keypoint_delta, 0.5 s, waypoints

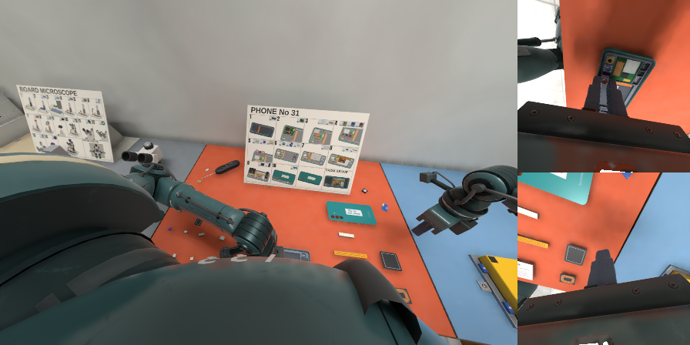R 447 464 213, 0 100 1, 91 -1 42, 0. L 35 528 136, 21 98 -4, 16 1 99, 12. Base. Head 28 47. Camera 559, 0 73 68, 100 0 0

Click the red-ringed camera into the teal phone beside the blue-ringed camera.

R500500500 L500507501496500498499500507 B500500500
